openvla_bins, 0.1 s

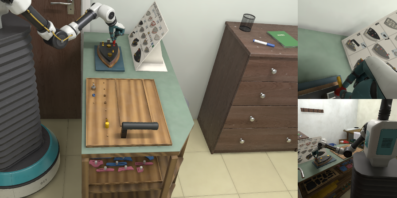R -209 -367 1872, -14 78 61, 55 -45 70, 0, tips 15 37 124, 16 57 126, 6 44 75, -10 40 66, -22 40 59. Base. Camera 979, 13 -78 -61

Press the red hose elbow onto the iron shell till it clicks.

128 129 128 128 128 128 0 128 128 128 128 128 128 128 128 128 128 128 128 128 128 128 128 128 128
